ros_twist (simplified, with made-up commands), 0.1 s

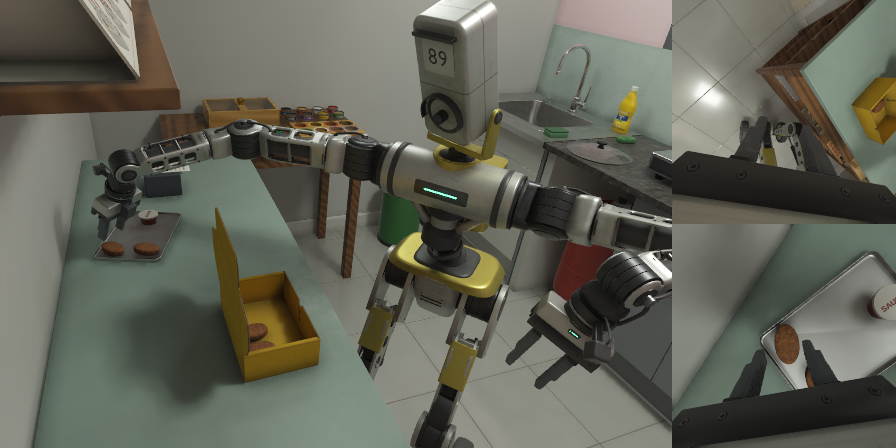R 393 -736 75, 5 -38 -93, -99 -14 1, 48. L 389 270 186, 13 -38 -92, -3 -93 38, 44. Base. Camera 1043 261 742, -76 -41 -49, -51 86 7

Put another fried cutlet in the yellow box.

right_twist: {linear: {x: -0.009, y: -0.039, z: -0.100}, angular: {x: 0.00, y: 0.00, z: 0.00}}
right_gripper: {position: 0.056}
left_twist: {linear: {x: 0.000, y: 0.000, z: 0.000}, angular: {x: 0.00, y: 0.00, z: 0.00}}
left_gripper: {position: 0.044}
cmd_vel: {linear: {x: 0.000, y: 0.000}, angular: {z: 0.00}}
